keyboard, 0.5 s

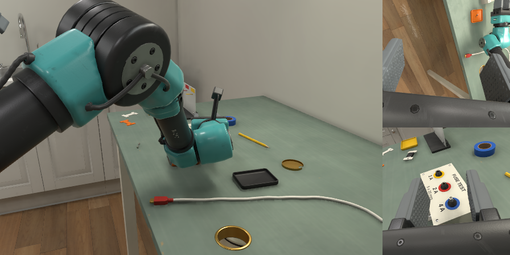R 41 297 862, -5 4 100, 100 0 5, 47. L -437 46 693, 49 74 46, 87 -47 -17, 94. Camera 394, 0 35 94, 100 1 0

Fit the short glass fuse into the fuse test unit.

R> d4 r50 s39 k11 z24
